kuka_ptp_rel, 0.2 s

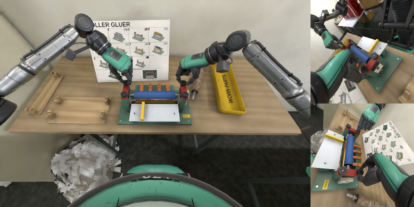R joints 47 47 -39 108 79 -73 -24, 478 -123 931, -1 4 -100, 41 91 3, 10, tips 15 31 124, 15 65 125, 6 45 62, -10 43 56, -22 42 51. L joints 66 42 -56 88 104 -88 -75, 477 128 931, 3 -5 -100, 40 91 -3, 10, tips 15 -29 124, 15 -63 125, 7 -45 63, -10 -42 56, -22 -41 51. Torso joints 259. Base. Head 0 50. Camera 122 0 1299, 55 0 -83, 0 -100 0

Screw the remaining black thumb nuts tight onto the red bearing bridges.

R: PTP_REL {A1 -0.40, A2 0.50, A3 -0.05, A4 1.28, A5 -1.65, A6 0.57, A7 2.91}
R: GRIP(0.0)
L: PTP_REL {A1 0.59, A2 -1.03, A3 -0.27, A4 -1.31, A5 0.13, A6 -1.66, A7 -1.74}
L: GRIP(0.0)
